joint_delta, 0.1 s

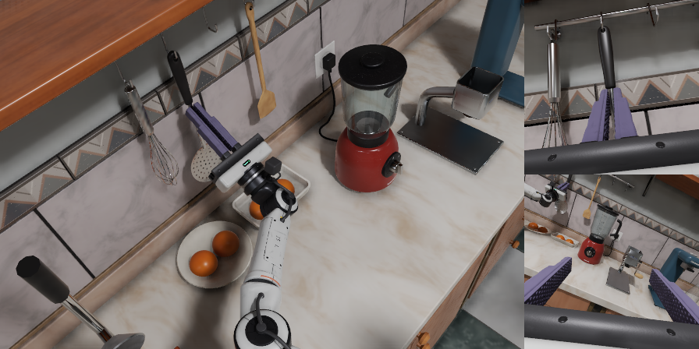R joints 10 32 45 117 -76 87 -50, 437 -329 290, 67 74 -7, 73 -63 27, 128. L joints 86 53 -96 62 -39 -66 -62, 705 605 392, 60 60 52, 71 -70 0, 8. Torso joints 397. Camera -4 385 1017, 64 10 -76, 0 -99 -13

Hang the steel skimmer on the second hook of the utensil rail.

L499499500498495497505540
